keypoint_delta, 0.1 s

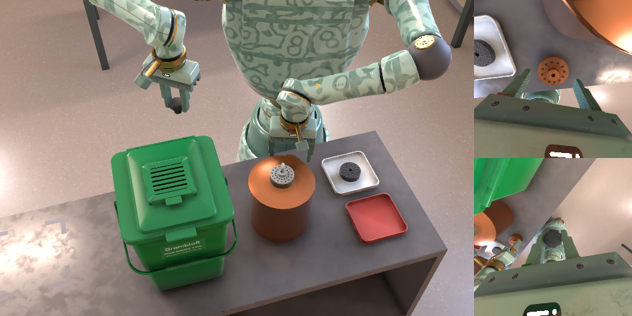R -153 857 866, 1 100 0, -93 1 37, 32. L 115 1064 881, -2 100 0, -100 -2 7, 84. Base. Camera 1131, -2 77 64, 100 2 0

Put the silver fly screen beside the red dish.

R500500500491500504509500497 L500456500501499501501499501 B500500500
